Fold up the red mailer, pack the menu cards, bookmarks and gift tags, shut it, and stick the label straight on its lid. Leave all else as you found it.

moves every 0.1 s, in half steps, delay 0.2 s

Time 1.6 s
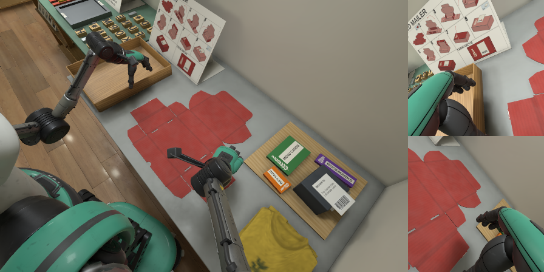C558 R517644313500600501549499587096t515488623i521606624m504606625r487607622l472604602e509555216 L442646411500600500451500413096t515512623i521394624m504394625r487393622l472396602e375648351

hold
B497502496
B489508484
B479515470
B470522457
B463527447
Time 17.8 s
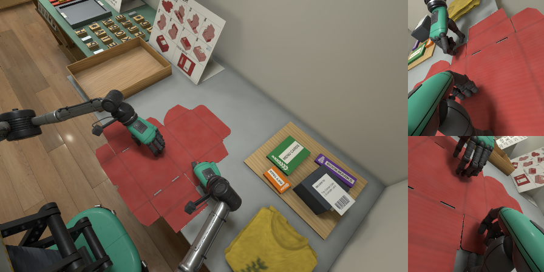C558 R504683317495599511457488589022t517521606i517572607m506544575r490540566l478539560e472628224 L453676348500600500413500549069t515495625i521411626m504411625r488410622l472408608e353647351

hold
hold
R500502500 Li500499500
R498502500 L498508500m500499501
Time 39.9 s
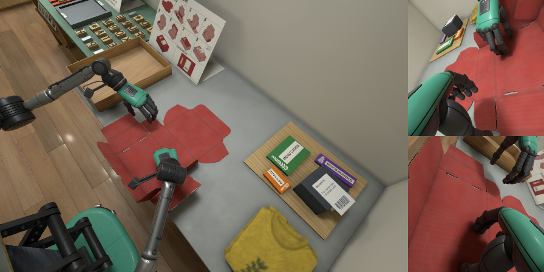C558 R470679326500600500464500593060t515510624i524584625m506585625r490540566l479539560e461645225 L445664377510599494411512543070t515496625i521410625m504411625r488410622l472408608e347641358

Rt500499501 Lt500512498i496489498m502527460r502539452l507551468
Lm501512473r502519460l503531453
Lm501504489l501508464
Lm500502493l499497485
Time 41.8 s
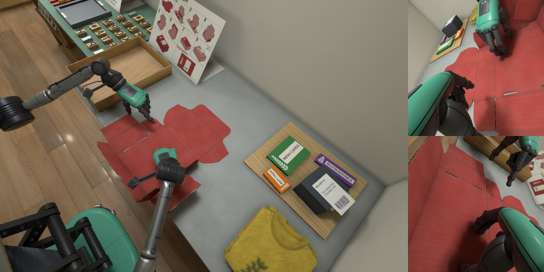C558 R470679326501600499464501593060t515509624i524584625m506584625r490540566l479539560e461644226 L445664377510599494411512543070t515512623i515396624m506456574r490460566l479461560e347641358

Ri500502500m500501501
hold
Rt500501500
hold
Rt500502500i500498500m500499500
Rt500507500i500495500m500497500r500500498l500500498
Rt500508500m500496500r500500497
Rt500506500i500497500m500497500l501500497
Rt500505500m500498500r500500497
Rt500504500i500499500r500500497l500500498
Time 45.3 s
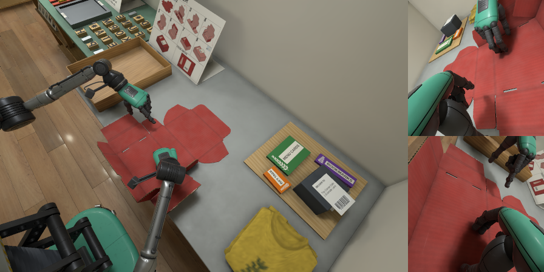C558 R470679326501600500464501593060t515508624i524583625m506584625r490541565l479539559e461645226 L446669379510599495412512546058t515502624i515403626m506456574r490460566l479461560e350641357

L510526505500514500500t501487483i500508490
L508526503500512500500t501490486i501512482
L506528504500508500500t501490491i501510484
L504532502t500497497i501509492
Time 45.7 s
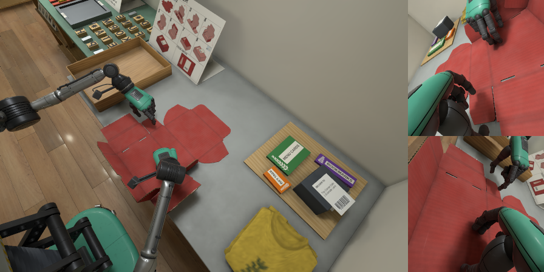C558 R470679326501600500464501593061t515508624i524583625m506584625r490541565l479539559e461644226 L447675381510599494417512554032t516485609i515419616m506456574r490460566l479461560e354640357

L504528502t500496499i500503498
L502520502t499500500
L502512502t500496500i500503499m500500499r500500499l500500499
Lt500500501i500502500m501500500r501500500l501500500
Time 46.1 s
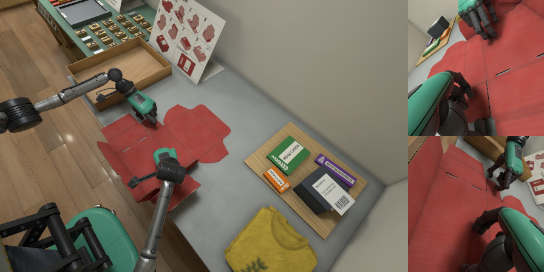C558 R470679326501600500464501593061t515508624i524583625m506584625r490541565l479539559e461644226 L448680381510599494417512555024t516480606i516425607m506456574r490460566l479461560e355641356

Lt500498500i500503500
Lt501494498i501507498m500500497r500500497l500499498
Lt500500499i500501500m499500500r499500500l500499500
Lt500501500i499497501l500500501
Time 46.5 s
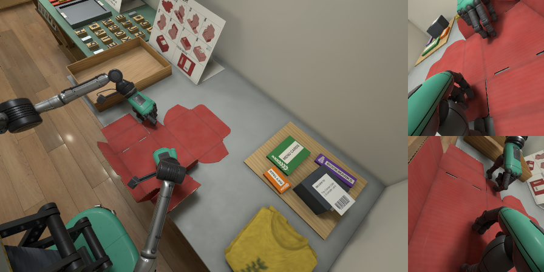C558 R470679326501600500464501593061t515508624i524583625m506584625r490541565l479539559e461644226 L448681381510599494417512555020t516478606i517429607m507456574r491460566l479461559e355641356

Lt500502501i499496502m500500502
L504502500
L504504500
L506506498
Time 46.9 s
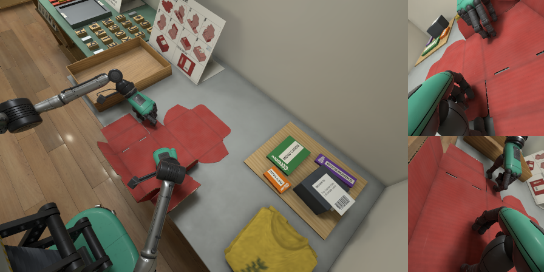C558 R470679326501600500464501593061t515508624i524583625m506584625r490541565l479539559e461644226 L448681381510599494417512555021t516478606i517428608m506456574r490460566l479461560e355641356

L508506495
L510506493
L511506491
R502530496 L511506489t501498499
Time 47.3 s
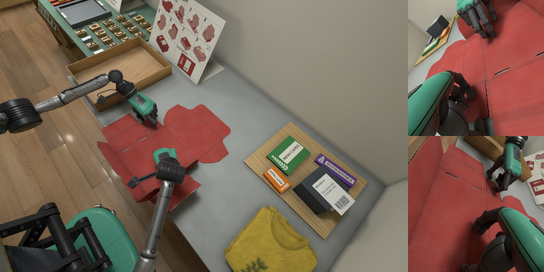C558 R470679327501600500464501593061t515508624i524583625m506584625r490541565l479539559e461644226 L448681381510599494417512555023t516480607i517428608m506456574r490460566l479461560e355641356

hold
hold
L504504500t503496499
L500498506496500500500
L500490506494498498500t503496498
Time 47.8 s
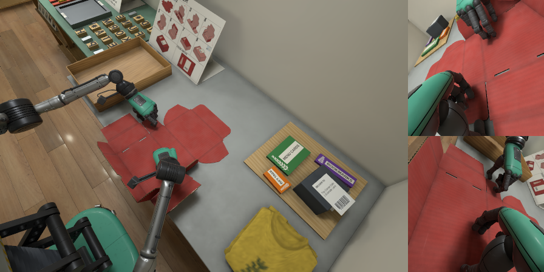C558 R470679327501600500464501593061t515507624i524583625m506584625r490541565l479539559e461645226 L448681380510599494417512555024t515481607i517428608m506456574r490460566l479461560e356641356

L502482504494498494500t502496499
L502476500493500488500t502496499
L506470496491500487500
L510468493489500485500t501497499
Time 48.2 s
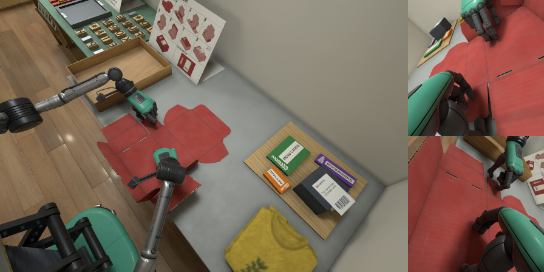C558 R470679326501600500464501593060t515508624i524584625m506584625r490541565l479539559e461644226 L448678381513599490418517554021t517479606i517428608m506456574r490460566l479461560e355641356

L511466491487500481500t499501500
L513470489486500479500t498502501
L515472487484500479500
L519476483484500479500t499502501
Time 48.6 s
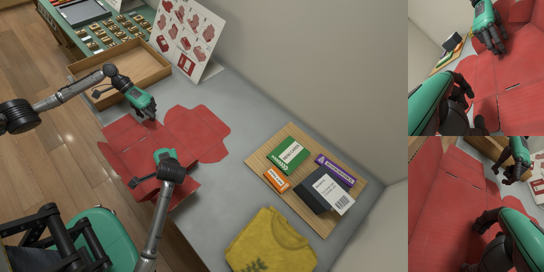C558 R470679326501600500464501593060t515508624i524584625m506584625r490541565l479539559e461644226 L450670378526595482421532552019t518477606i517428608m506456574r490460566l479461560e353643355

L521484480484500479500
L522490478487500481500
L524496476489500485500
L524504476493500490500
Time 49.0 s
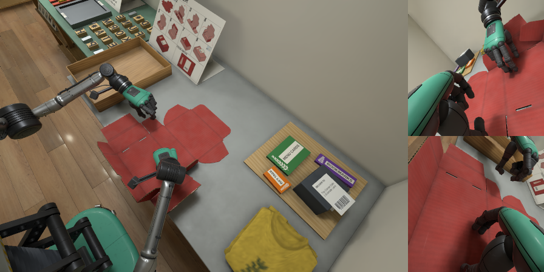C558 R470679326501600500464501593060t515508624i524584625m506584625r490541565l479539559e461644226 L454664374541587472428550548021t517479607i517428608m506456574r490460566l479461560e354646351

L526510478
L526514478
L527516480
L527516480
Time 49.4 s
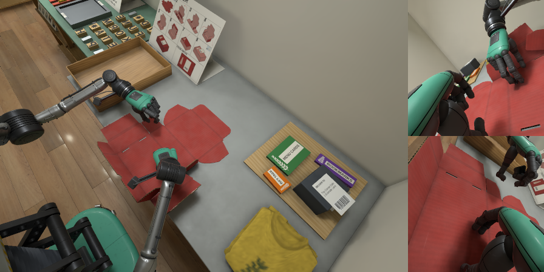C558 R470679326501600500464501593060t515508624i524584625m506584625r490541565l479539559e461644226 L459665368546583469431556546022t517479607i517428608m506456574r490460566l479461560e356648348

L529514480
L528518476
L528524476
L524528478
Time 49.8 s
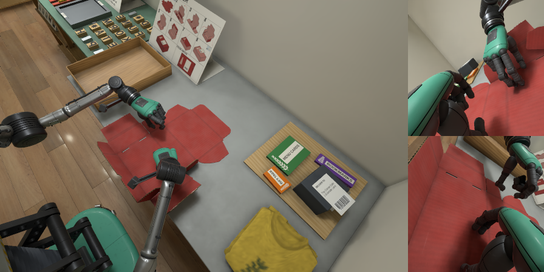C558 R470679326501600500464501593060t515508624i524584625m506584625r490541565l479539559e461644226 L464667364546583468431556546022t517479607i517428608m506456574r490460566l479461560e359648347

L519526485
L513524489
L508516495
L500480504502500504500
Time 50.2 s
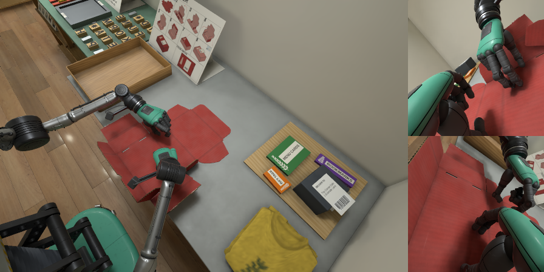C558 R470679326501600500464501593060t515508624i524584625m506584625r490541565l479539559e461644226 L469673358546583468431556546022t517479607i517428608m506456574r490460566l479461560e362650343

L493444513504500506500
L489426517505500508500
L491428517503500508500
L497458512502500506500
